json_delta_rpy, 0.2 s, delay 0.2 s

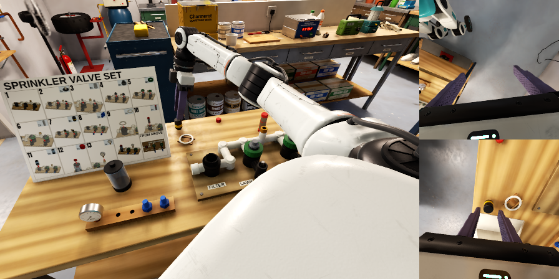R 607 -456 84, 11 18 -98, -84 54 0, 47. L 345 440 338, 0 0 -100, 0 100 0, 128. Base. Head -50 42. Camera 124 -64 489, 48 -57 -67, -77 -64 0

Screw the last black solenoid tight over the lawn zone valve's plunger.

{"right": {"position": {"x": 1.5, "y": 0.3, "z": -13.1}, "rotation": {"roll": 0.0, "pitch": 0.1, "yaw": -0.3}, "grip": 0.37}}
